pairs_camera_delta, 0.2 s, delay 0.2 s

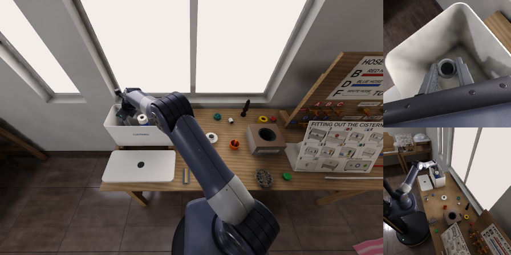R -380 -59 817, -54 37 75, 34 -73 60, 33. Base. Camera 802, 0 -63 -78

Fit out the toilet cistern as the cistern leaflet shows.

position x=+0 y=+10 z=+12 grip=-12
